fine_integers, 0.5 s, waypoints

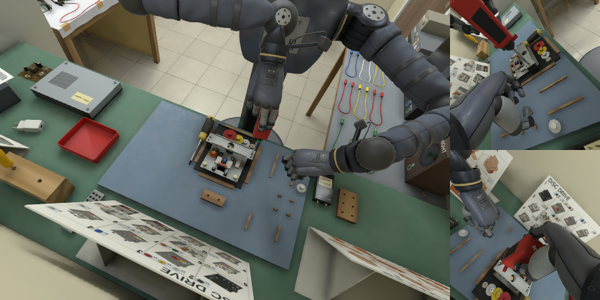R 446 9 245, 0 6 -100, 100 8 1, 35, tips 16 20 124, 23 71 125, 7 70 125, -11 43 56, -22 41 51. L 491 144 110, 0 0 -100, 8 100 0, 10, tips 18 -29 107, 18 -65 108, 6 -44 74, -10 -40 66, -21 -39 60. Camera 869 -32 708, -54 -6 -84, -26 96 10
44632,929,24533,-21022,-22851,-656,3508,1599,2044,12425,2289,7068,12530,668,7035,12508,-1051,4329,5583,-2239,4147,5057,49085,14355,11029,1220,31374,-10,1032,1765,-2905,10656,1801,-6497,10793,632,-4376,7411,-959,-4039,6592,-2089,-3909,5984

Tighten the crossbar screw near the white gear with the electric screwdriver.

44659,850,23995,-21078,-22733,-571,2016,2083,6936,10231,2035,4341,11537,502,4685,11531,-1061,4346,5565,-2200,4149,5048,49145,14324,11002,1220,31381,-5,1048,1763,-2822,10692,1819,-6506,10783,633,-4388,7360,-969,-4112,6528,-2064,-3913,5988
